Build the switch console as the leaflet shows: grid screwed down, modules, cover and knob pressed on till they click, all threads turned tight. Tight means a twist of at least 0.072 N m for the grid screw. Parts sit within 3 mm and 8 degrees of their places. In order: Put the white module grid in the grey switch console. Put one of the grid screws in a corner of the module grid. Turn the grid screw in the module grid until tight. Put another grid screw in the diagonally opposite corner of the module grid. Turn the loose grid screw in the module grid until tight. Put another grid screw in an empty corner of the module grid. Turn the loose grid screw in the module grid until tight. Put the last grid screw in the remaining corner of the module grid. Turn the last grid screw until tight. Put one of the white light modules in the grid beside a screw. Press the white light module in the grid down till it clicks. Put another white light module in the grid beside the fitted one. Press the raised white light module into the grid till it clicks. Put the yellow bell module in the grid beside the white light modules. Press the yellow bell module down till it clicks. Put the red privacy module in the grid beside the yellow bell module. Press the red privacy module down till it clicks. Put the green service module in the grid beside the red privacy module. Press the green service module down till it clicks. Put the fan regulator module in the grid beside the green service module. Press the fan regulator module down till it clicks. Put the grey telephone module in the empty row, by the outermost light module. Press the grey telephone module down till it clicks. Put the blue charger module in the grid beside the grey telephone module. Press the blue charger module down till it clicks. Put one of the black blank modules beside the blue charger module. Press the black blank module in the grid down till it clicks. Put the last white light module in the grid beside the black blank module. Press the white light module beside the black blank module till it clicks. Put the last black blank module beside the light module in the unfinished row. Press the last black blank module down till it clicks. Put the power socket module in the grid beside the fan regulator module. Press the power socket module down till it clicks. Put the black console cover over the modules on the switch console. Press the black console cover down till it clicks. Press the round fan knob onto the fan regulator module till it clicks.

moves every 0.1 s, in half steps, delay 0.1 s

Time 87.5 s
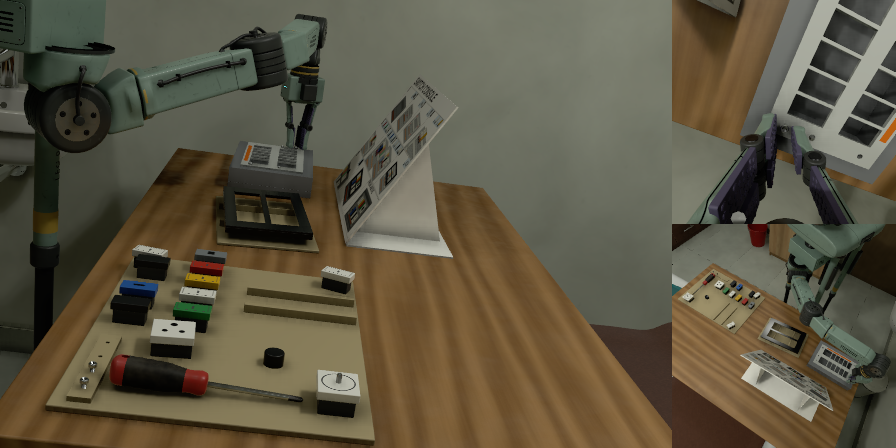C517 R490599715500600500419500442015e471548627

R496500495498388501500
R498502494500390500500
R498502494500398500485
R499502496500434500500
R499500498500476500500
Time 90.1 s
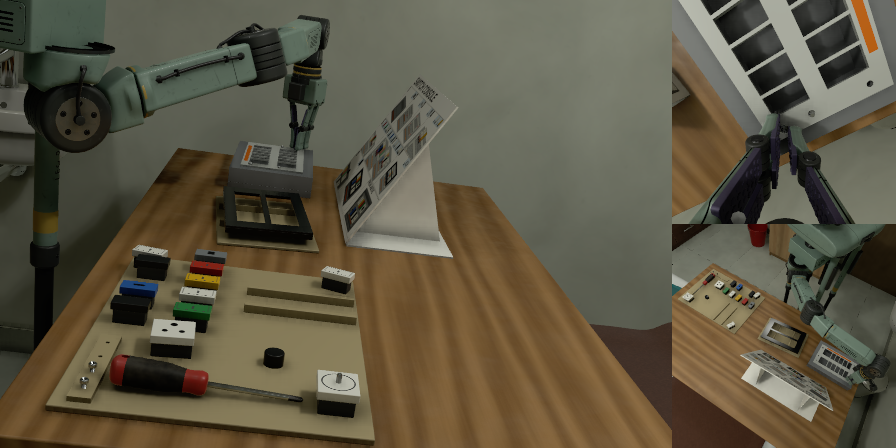C517 R492599715500600500424500565007e469545628

R505500496502610499500
R502500495502612499500
R502500495500612500500
R501500496500610500500e496484495
R498500494500612500500
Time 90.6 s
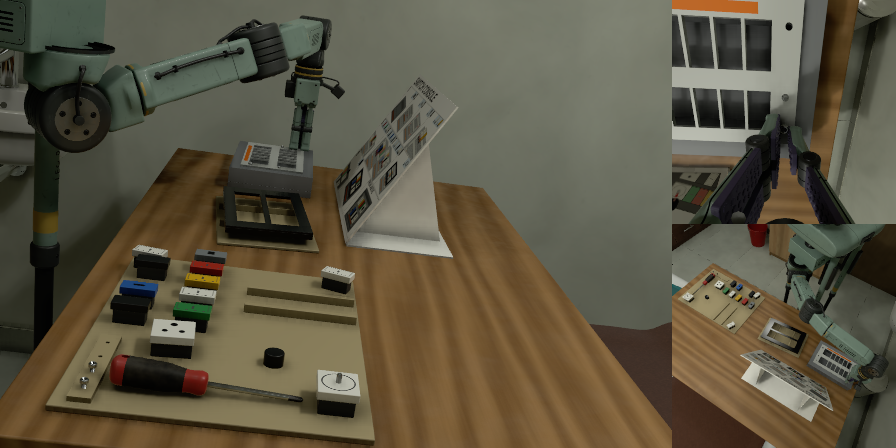C517 R492599714500600500513500599007e470543626

R498500494500612500500
R497500497500610500500
R497500497500610500500
R495500498500606500500
R497500499500568500500
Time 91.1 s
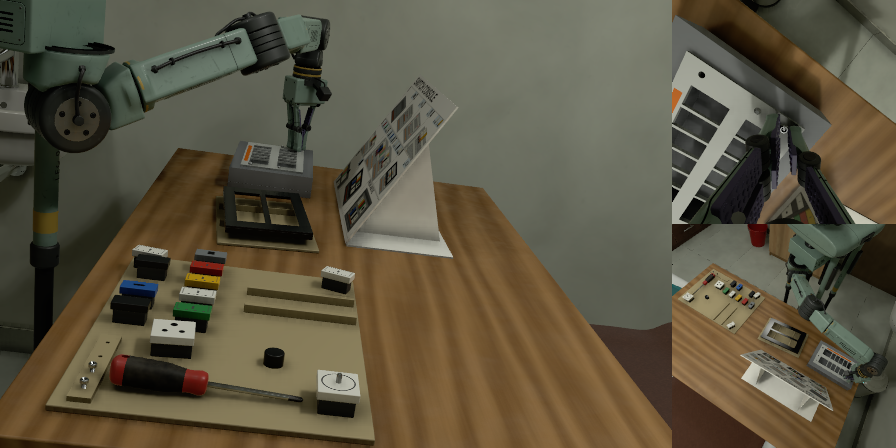C517 R491599712500600500590500543007e469539625

R500500500500526500500
hold
hold
R501500502500500500510
R501500502500500500508
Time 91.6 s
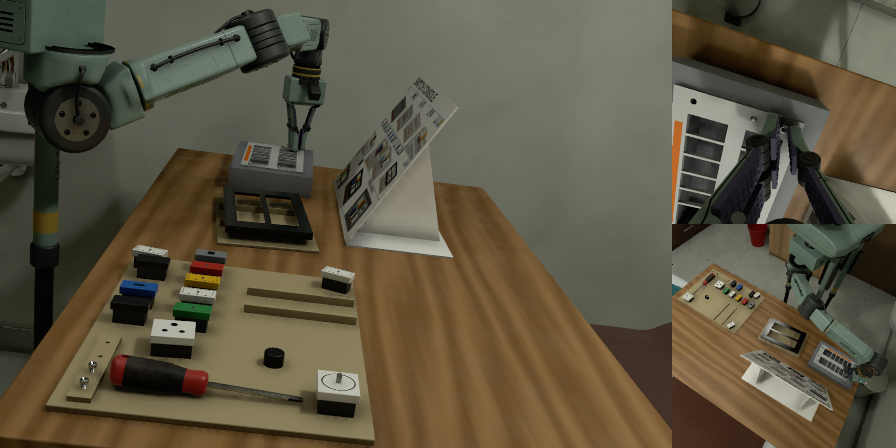C517 R491599713500600500595500532012e469538625

hold
hold
R500500500500492500500
R502500499500456500500
R504498501500416500500
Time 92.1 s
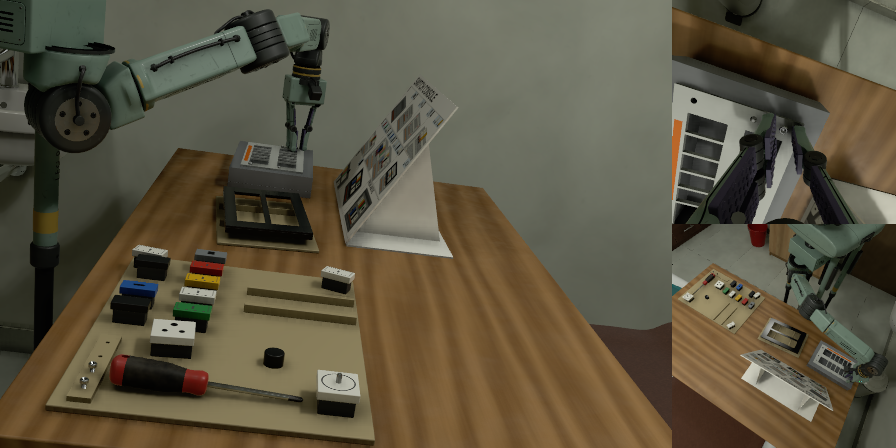C517 R491599713500600500590500544016e469539625

R505498502500394500500
R504500505500388500500
R502502506500388500500
R502500506500390500500
R500498506500390500500
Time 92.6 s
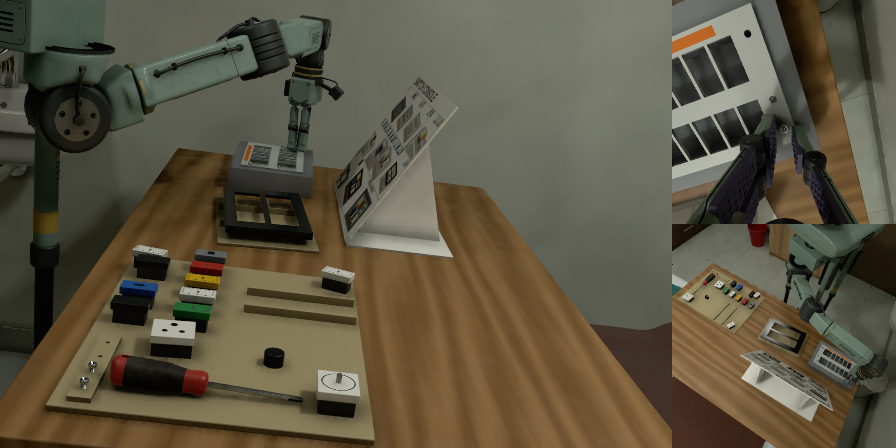C517 R492599714500600500502500600016e470543626

R498500507500390500500
R498500507499390498500
R498500507500388500500
R496500506500390500500
R495502504500388500500
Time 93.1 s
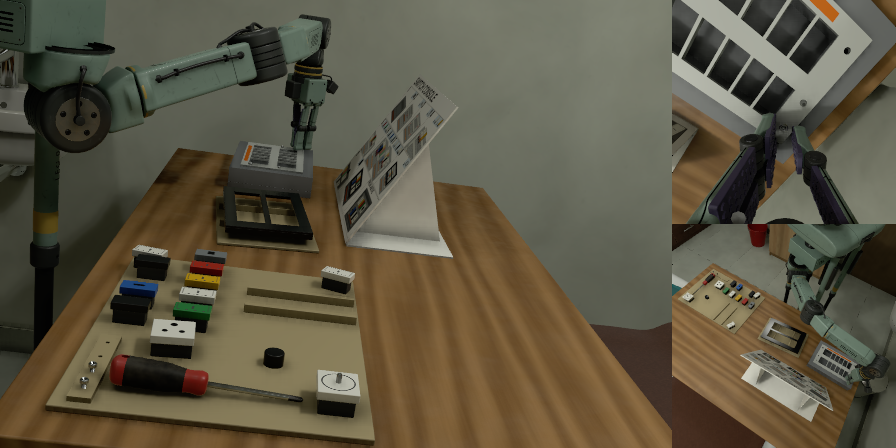C517 R492599715500600500423500564016e469546628

R494500502500388500500
R494500500500390500500e500498500
R494500500500388500500
R495500498499390498500
R495500498500390500500
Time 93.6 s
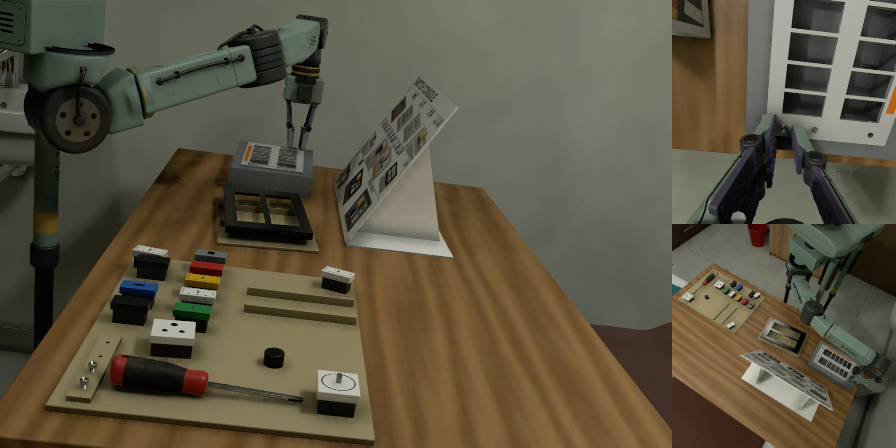C517 R490599715500600500405500468016e470546628

R497500497500390500500
R495500498500388500500
R496500495500390500500
R498502494498390501500
R500502494500398500484
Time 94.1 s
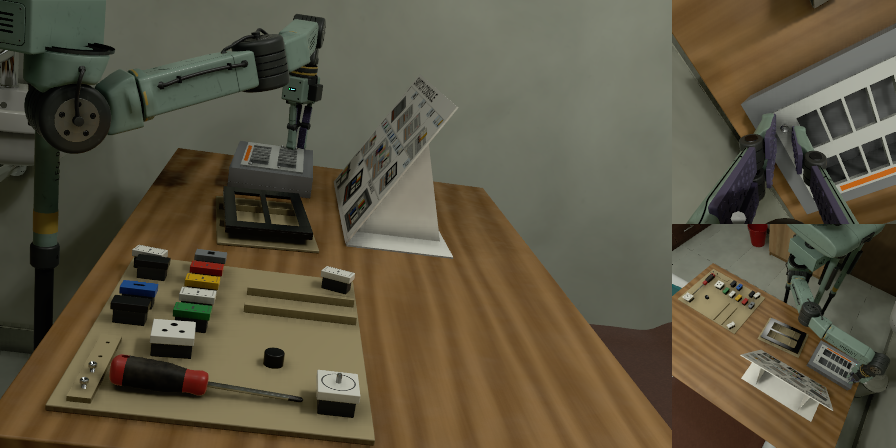C517 R489599714500600500476500403016e472548626

R499502496500432500500
hold
hold
R498500501500500500500
hold
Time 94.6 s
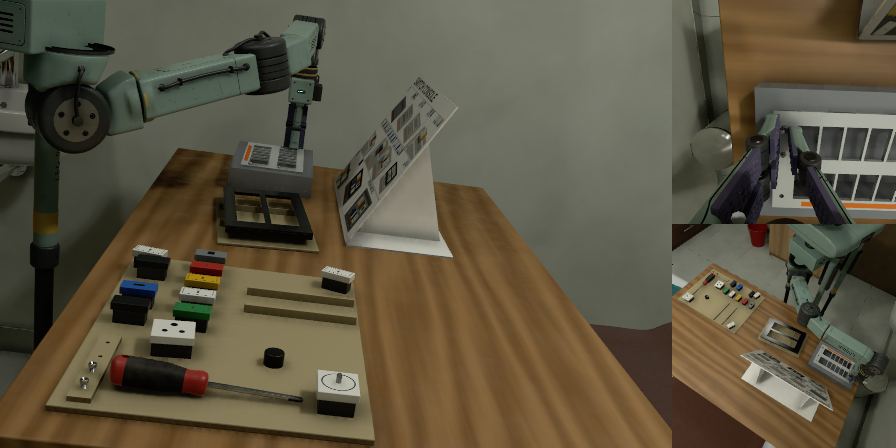C517 R489599714500600500506500400008e472549625

hold
hold
hold
hold
R499500504500544500500
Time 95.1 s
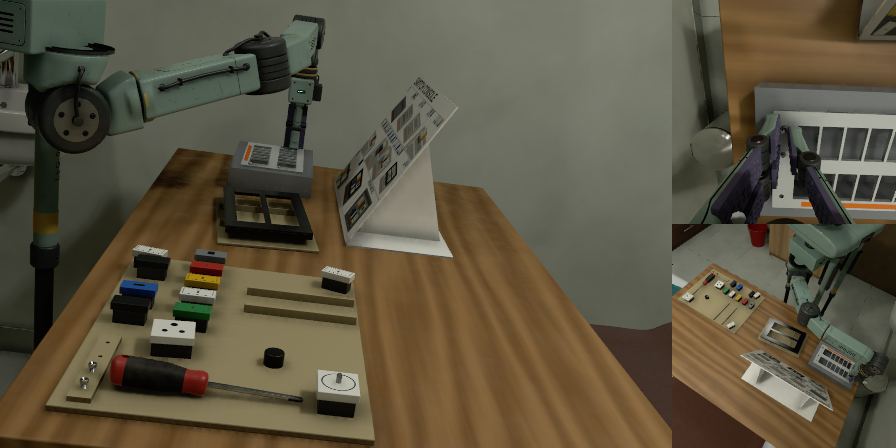C517 R489599714500600500506500400008e472549625

R500500506500590500500
R503500508500610500500
R503500508500612500500
R504500505502612499500
R504500505502614499500
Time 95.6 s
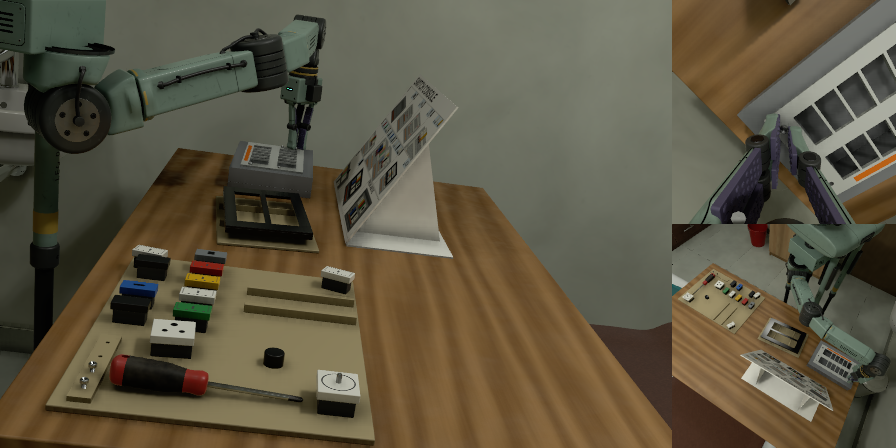C517 R490599715500600499425500434008e471548627

R506500504502614499500
R506500504502612499500
R507500502502612499500
R507500502502612499500
R506500500502610499500
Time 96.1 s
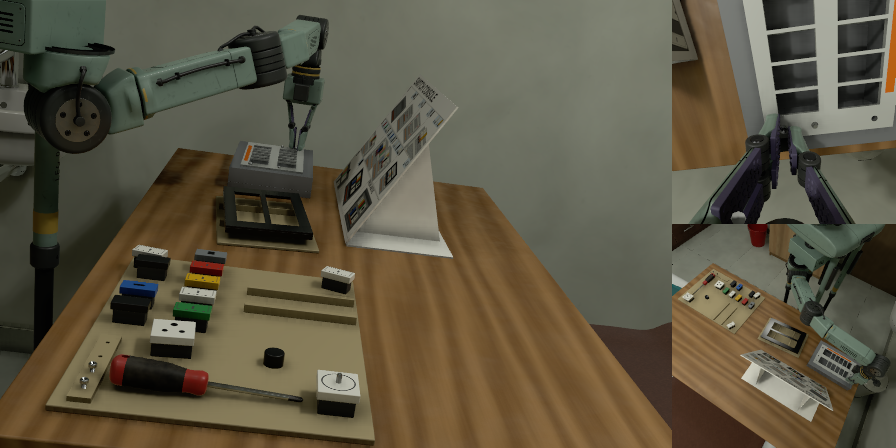C517 R491599715500600500404500529008e470547628

R506500500500612500500e496488499
R506500498500612500500
R505500496502608499500
R505500496502610499500
R502500495500610500500
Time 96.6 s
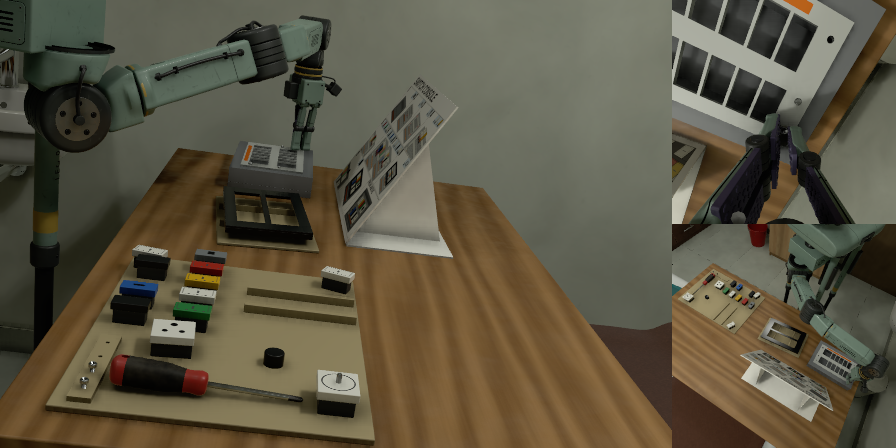C517 R492600714500600500474500596008e470544627

R502500495500612500500
R501500496500612500500
R499500496500612500500
R498500494500612500500
R497500497500612500500
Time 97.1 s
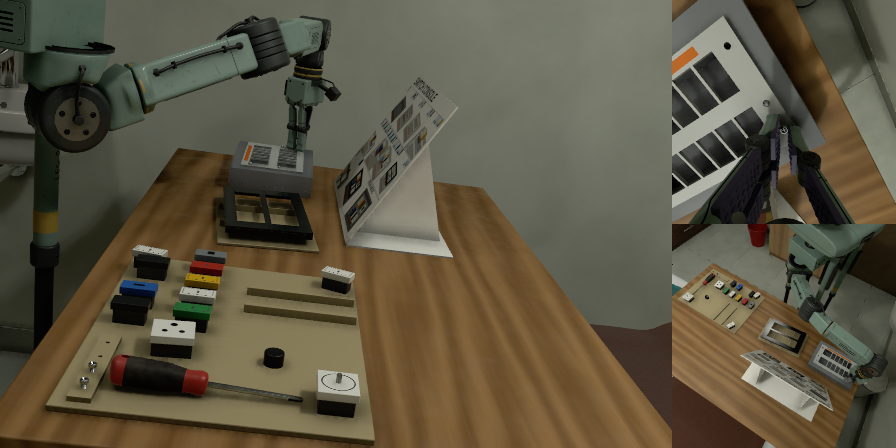C517 R492600713500600500567500574008e470541625

R497500497500606500500e491480499
R497500499500568500500
R500500500500526500500
hold
hold
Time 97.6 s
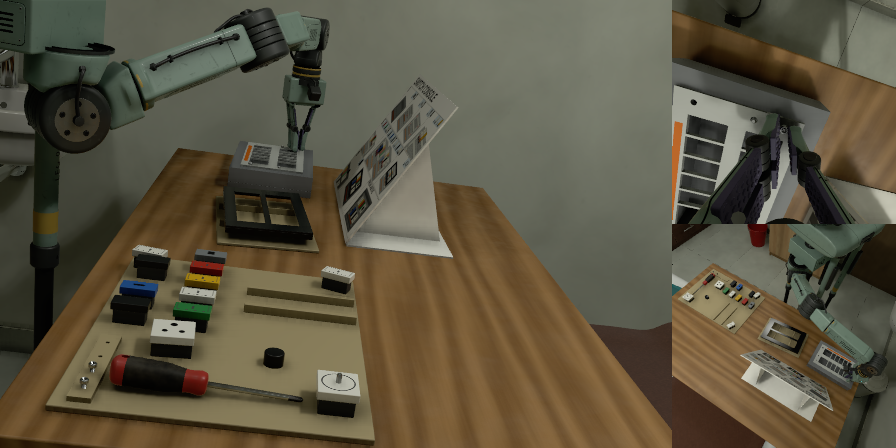C517 R491600713500600500595500532008e469538625

R500500500500500500510
R502500499500500500507
hold
hold
R500500500500476500500
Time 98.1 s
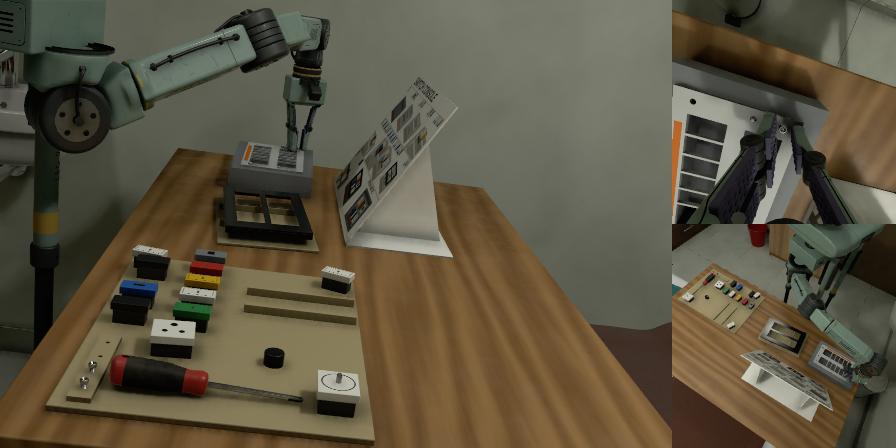C517 R491599712500600500595500532015e469538625

R503498501500434500500
R503498503500402500500
R506500504499390498500
R504500505499390498500
R502500506500388500500
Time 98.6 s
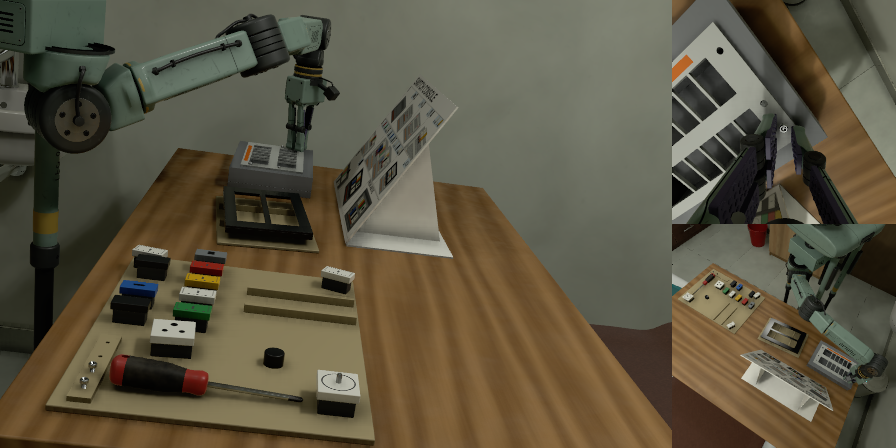C517 R492599713500600500533500595015e469541626

R500500506500390500500
R498500507500388500500
R498500507500390500500
R498500507500388500500
R498500505500388500500
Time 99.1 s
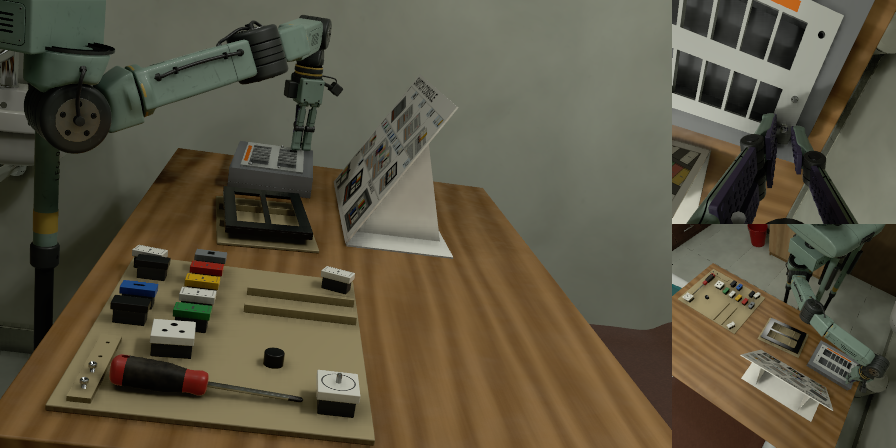C517 R492599715500600500436500577015e469545628

R495500504499388498500
R494500502499392498500
R494500502500388500500
R496500501500390500500
R496500499500388500500
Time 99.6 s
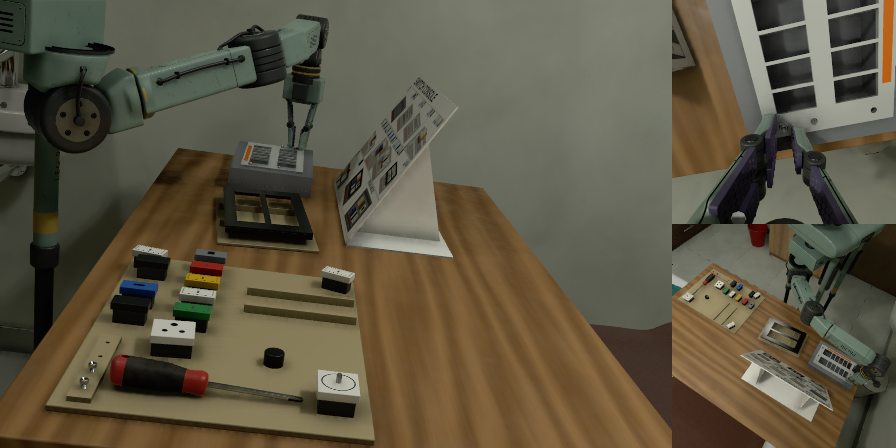C517 R491599716500600500400500498015e470547628

R493500498500388500500
R495500498500390500500
R494502496500390500500
R494500496498390501500
R498500494497388499500
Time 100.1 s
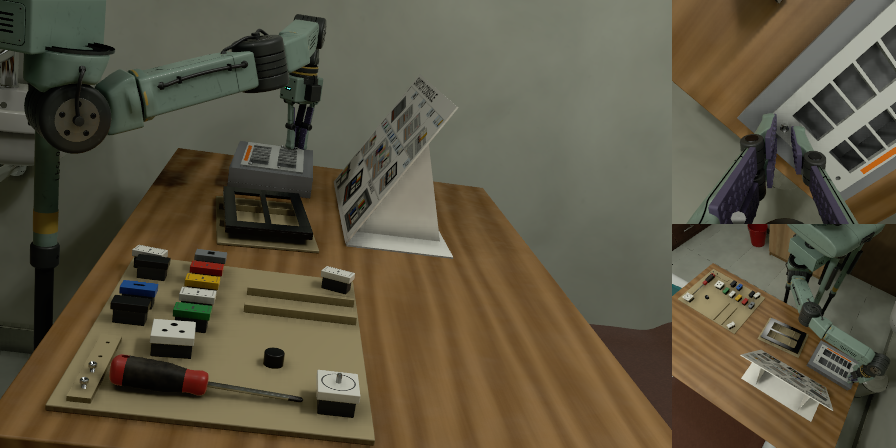C517 R489599715500600500448500414015e471548627

R498502494500388500500
R499502496500414500485
R501502497500456500500
hold
hold
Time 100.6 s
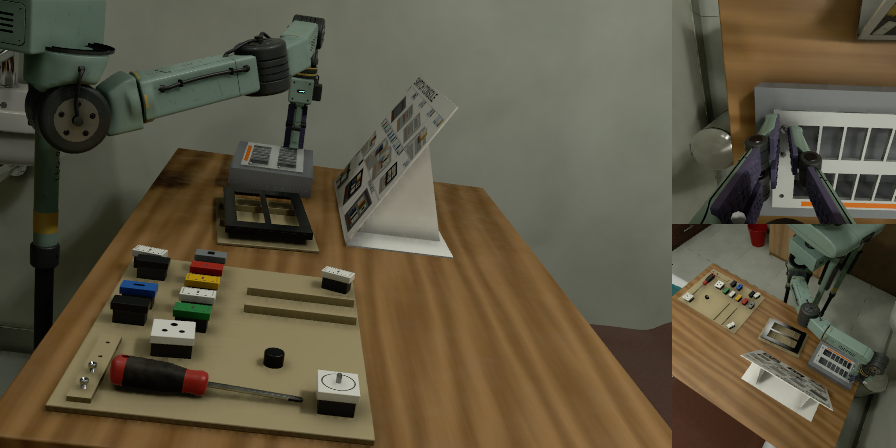C517 R489599714500600500506500400008e473549626

hold
hold
hold
hold
hold
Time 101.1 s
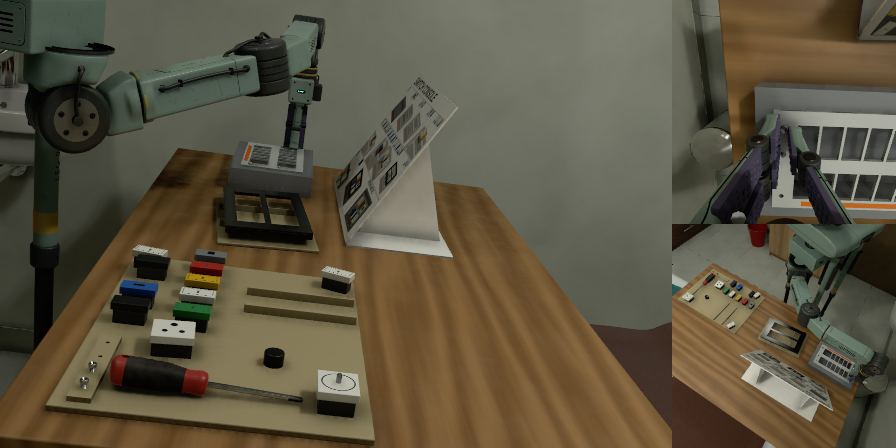C517 R489599714500600500506500400007e473549626

hold
R499500504500546500500
R500500506500590500500e491488505
R503500508500608500500
R503500508502612499500
R504500505502612499500
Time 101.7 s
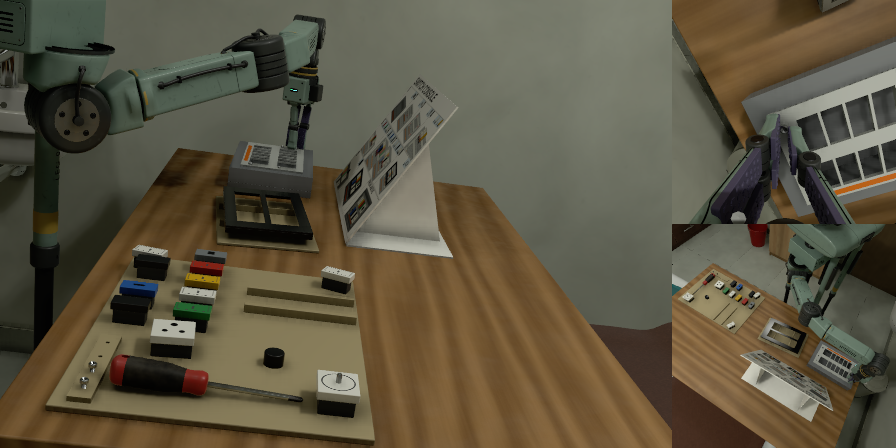C517 R489599715500600499448499415007e471548627

R504500505502612499500
R506500504500610500500
R506500504500612500500
R507500502502612499500
R506500500502610499500
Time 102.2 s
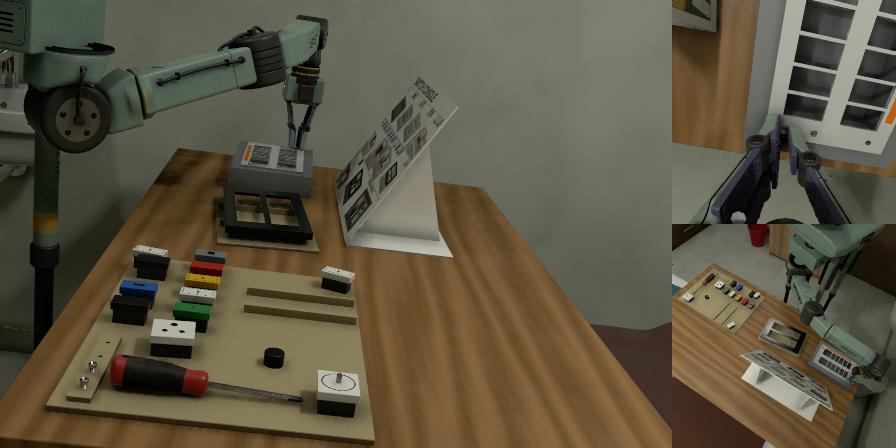C517 R491599715499600499400499500007e470547628

R506500500500610500500
R506500498500610500500
R506500498499612498500
R505500496499610498500
R503500497502610499500
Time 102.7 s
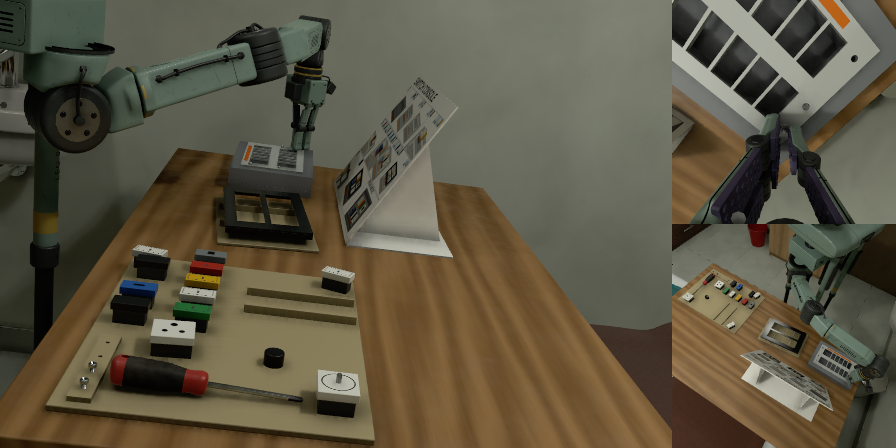C517 R492600715500600500455500589007e469545628

R502500495502612499500
R501500496500610500500
R501500496500612500500e496480495
R499500496500610500500
R498500494500612500500
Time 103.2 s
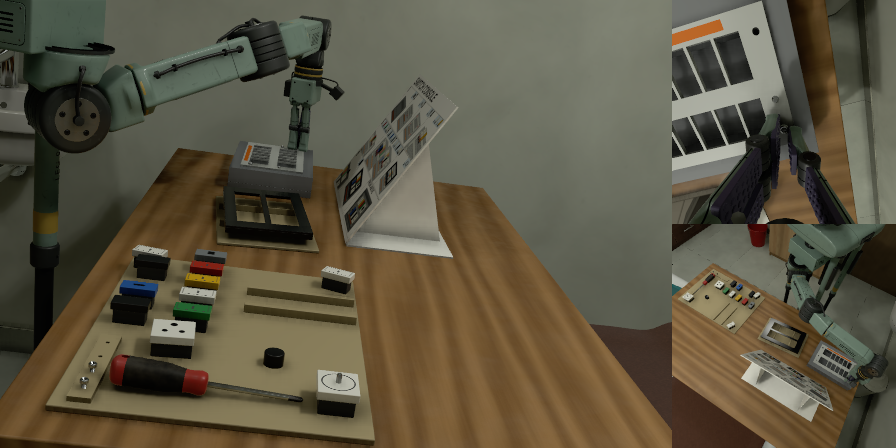C517 R492600713500600500543500590007e470541626

R497500497500610500500
R497500497500604500500
R497500499500566500500
hold
hold
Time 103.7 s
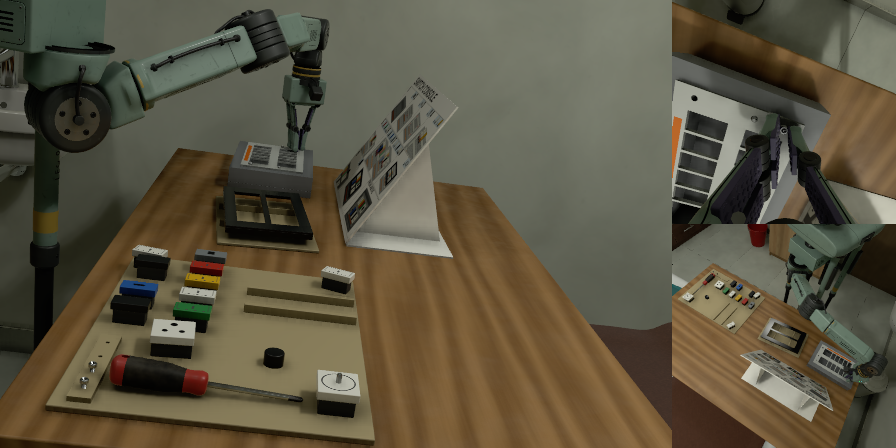C517 R491600713500600500594500533008e469538625

hold
R502500499500500500510
R502500499500500500508
hold
hold
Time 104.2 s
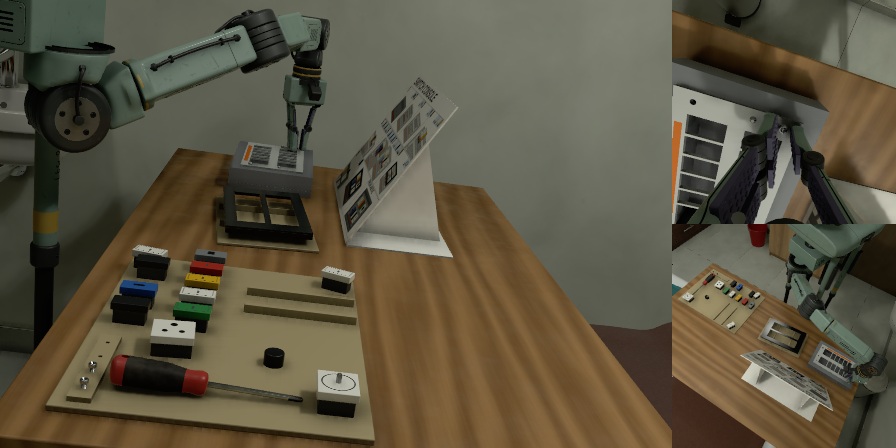C517 R491599713500600500595500533016e469538625

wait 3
R500482500
R499462496
R497442473
R498438444e520458440
R500448407500496500500e546470400
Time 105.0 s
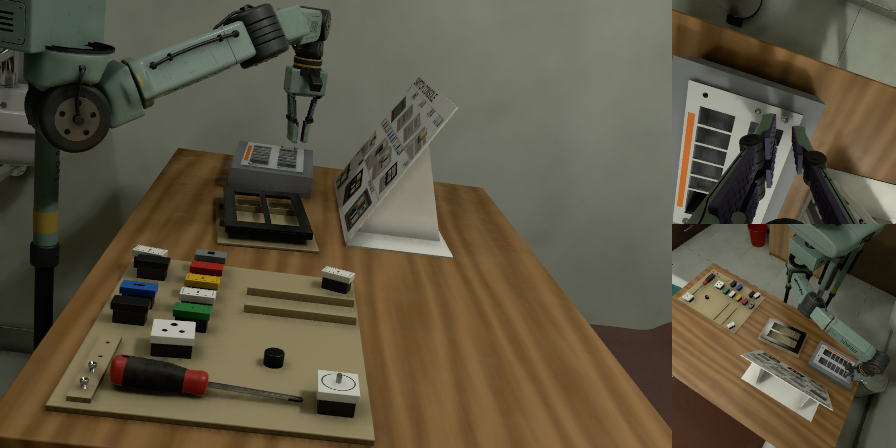C517 R491591709500600500594500533016e470532619

R498470382498492501500e565500376
R497486368498490501500e567516363
R496492366501490502500e549508360
R492498367499490503500e532506366
R492500367498490501500e524518373
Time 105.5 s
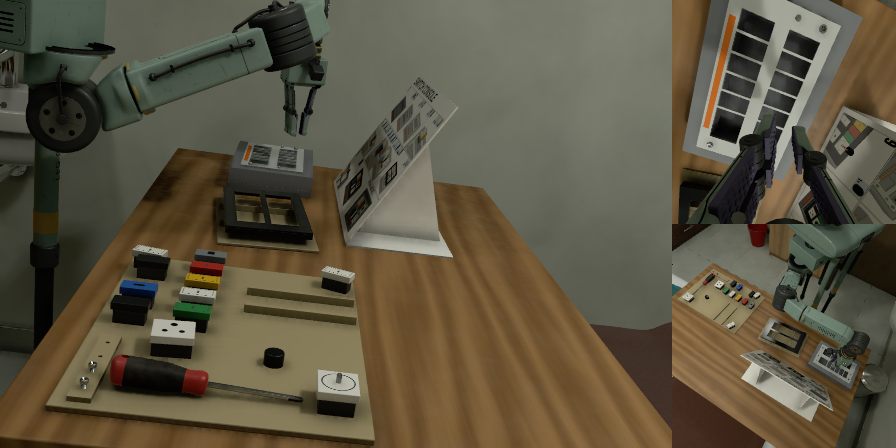C517 R490585678501600501592499539016e483532584

R492502365498488501500e515520370
R491502363499488503500e500512371
R488500367497488503500e488508373
R488500367497490503500e478510374
R487502369497490503500e468514378
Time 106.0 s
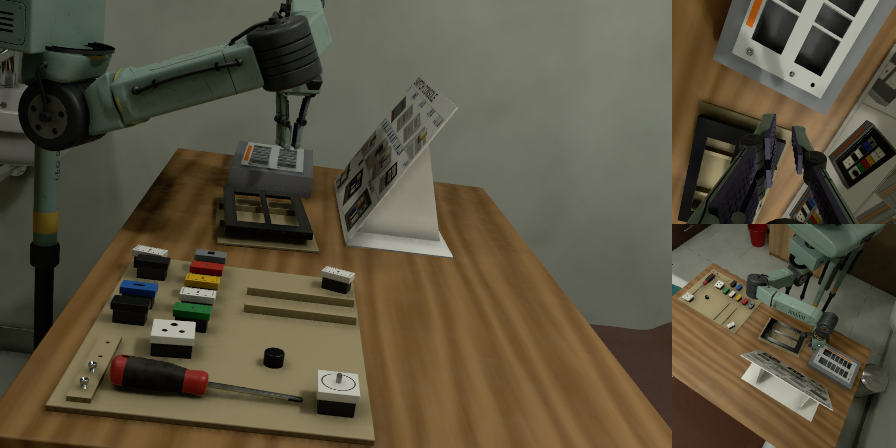C517 R487585643501600501587499549016e482536550

R486502367498488501500e460520376
R486500367498488501500e443510378
R483500366499488503500e433514379
R482500369497488503500e429528387
R482502367498490501500e418532391
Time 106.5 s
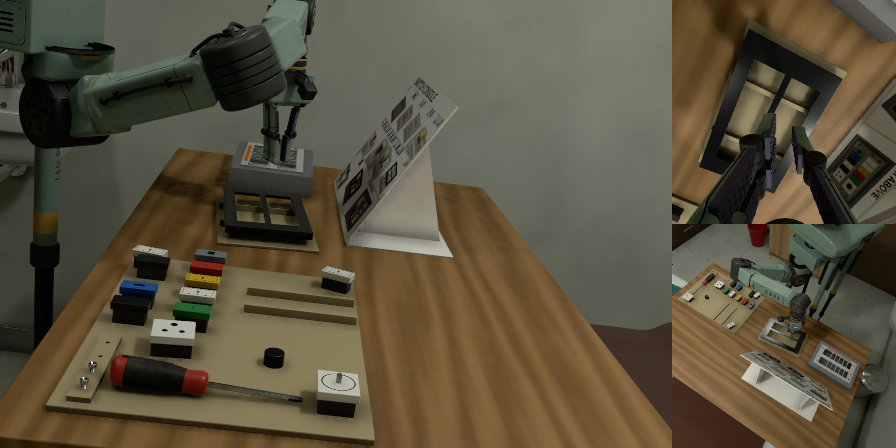C517 R484585609501600501582499557016e467541517

R482502369498490501500e397514396
R480500367499488503500e385510404
R478500370499488503500e372504417
R478500368498488501500e355492429
R477500366498490501500e351494443
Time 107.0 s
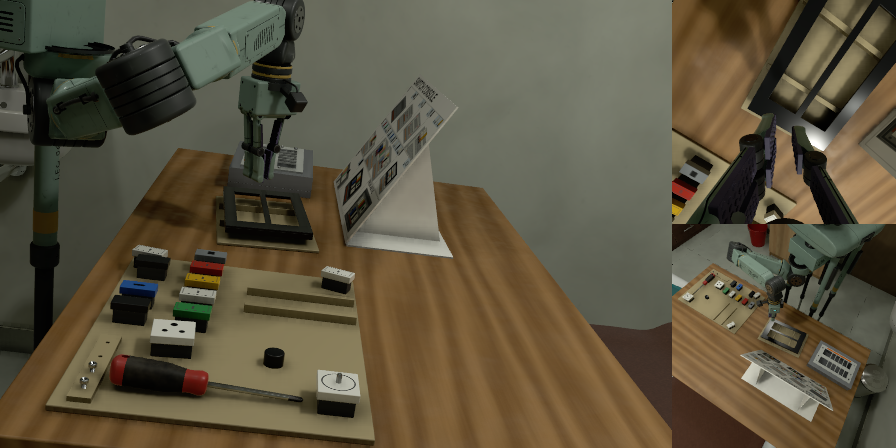C517 R479585574500600501576499565016e435544493

R475498371498490501500e355496459
R474500369498488501500e356496474
R475500371498488501500e365498487
R474500369498490501500e371494500
R471500368498490501500e382498507
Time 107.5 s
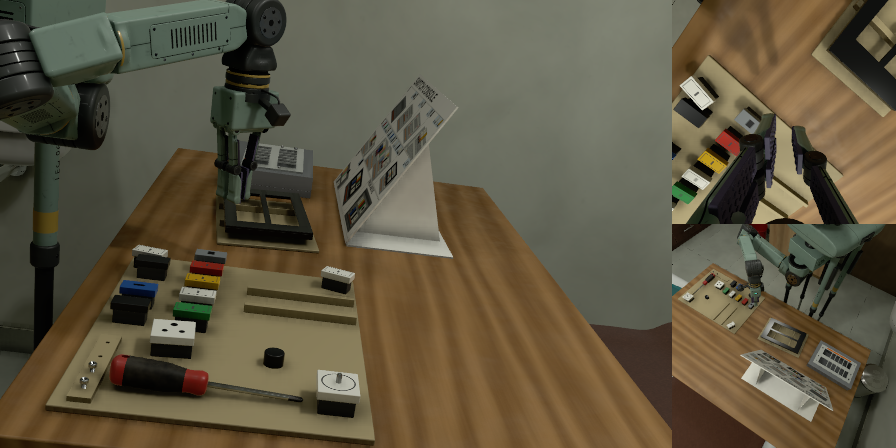C517 R472585540501600501569499573016e398544487

R471500373498488501500e400492516
R471500373498488501500e415498517
R470500369498490501500e423490522
R469500373498490501500e442502516
R469498373498490501500e454504514
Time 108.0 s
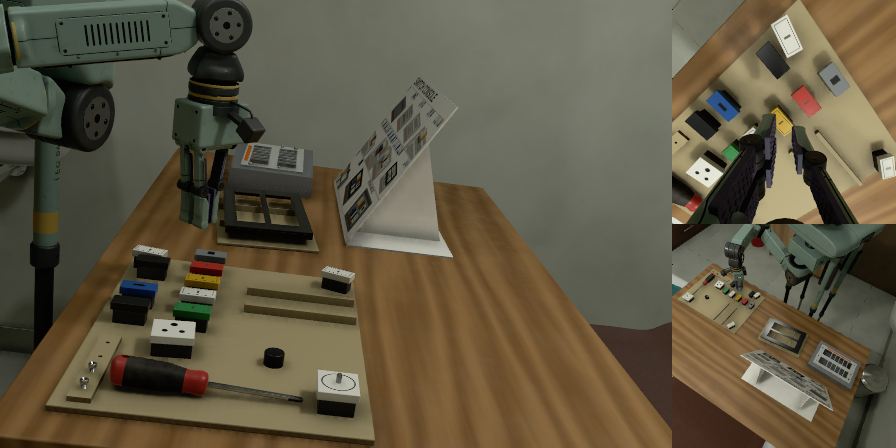C517 R463585503500600501561499580016e375544491

R467500374498488501500e459494516
R465500368498488501500e470496512
R464500371498488501500
R464506371498490501500
R467514378497490499500e495496504
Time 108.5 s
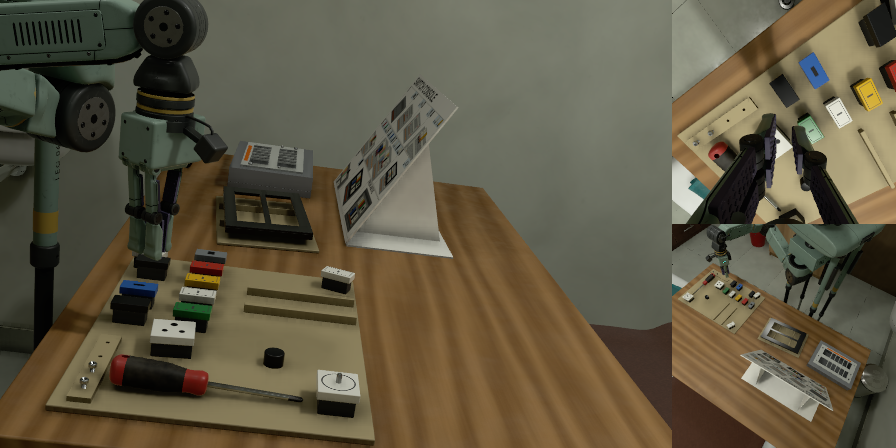C517 R455585473500600501553499585016e369546493

R469528390497492499500e499494503
R473542408496494501500
R483552438
R492554465
R499544485497500499500
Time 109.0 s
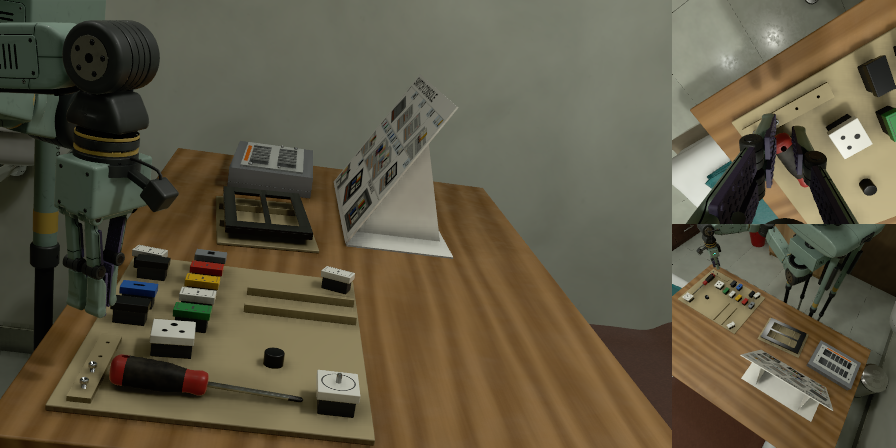C517 R447594450500600501548499588016e369549492

R500532494
R502516499
hold
hold
hold
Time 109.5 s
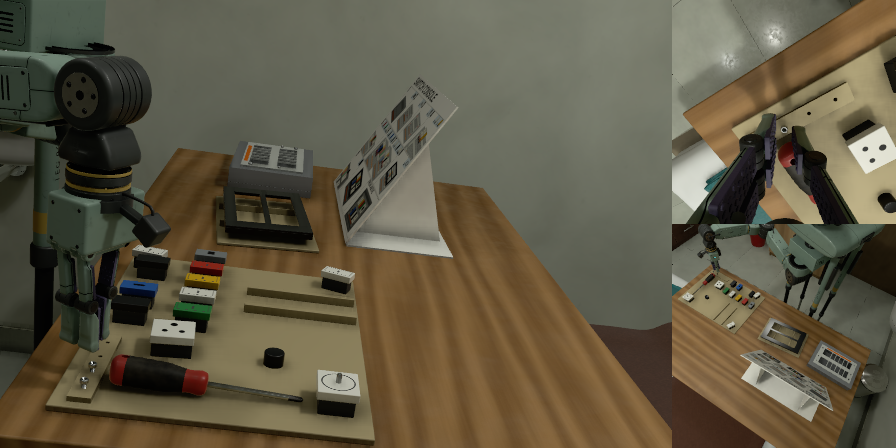C517 R447600449500600500548500588016e368551492

R500510500
R500520500
R500526500
R500524500
R500520500
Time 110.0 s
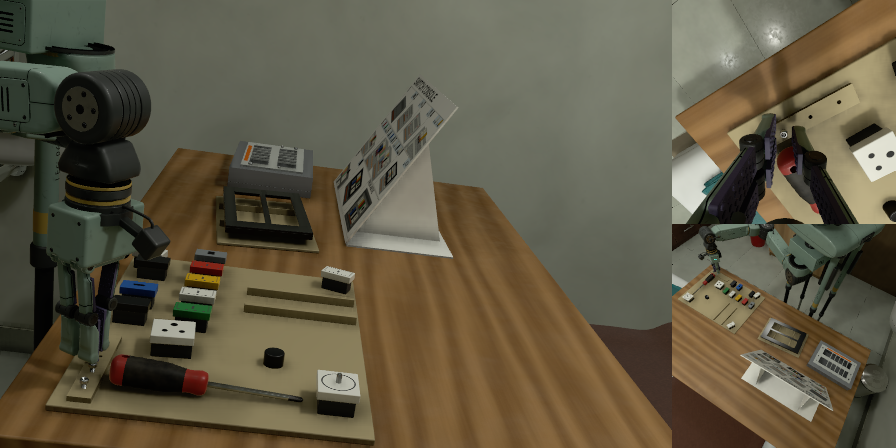C517 R447605449500600500548500588016e368553491

R500514500
R500508500
R500506500
hold
hold
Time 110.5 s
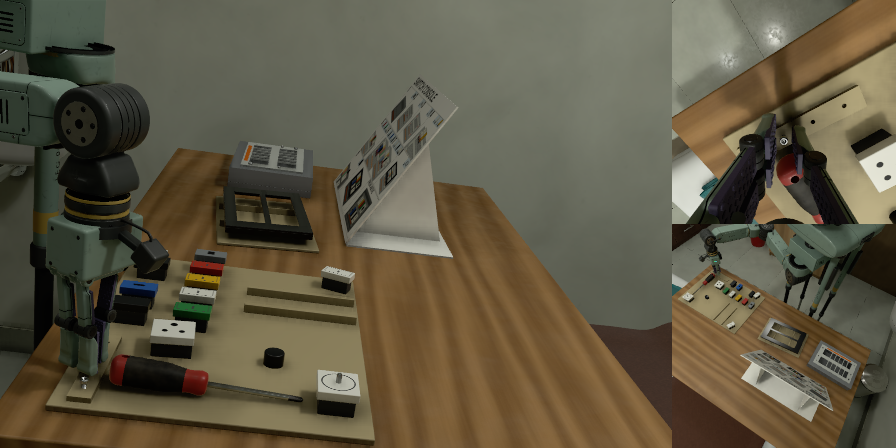C517 R447607449500600500548500588016e368554491

R500500500500500500484
hold
hold
hold
hold
